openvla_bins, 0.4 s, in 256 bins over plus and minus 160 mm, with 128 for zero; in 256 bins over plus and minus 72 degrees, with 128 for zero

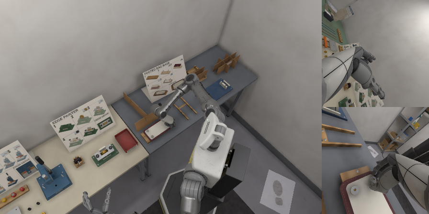R 66 149 1922, -5 55 84, 96 25 -11, 25, tips 15 30 134, 25 72 135, 7 71 135, -11 43 71. L -326 439 1187, -18 -91 37, 98 -14 12, 104, tips 9 10 133, 25 -112 135, 7 -113 135, -11 -113 131. Base. Camera 1735, 4 -54 -84

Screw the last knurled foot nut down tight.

128 128 128 128 128 128 56 128 129 128 128 126 128 128 127 128 128 128 128 128 128 128 128 128 128 255 128 128 128 128 128 128 128 128 128 128 128 128 128 128 128
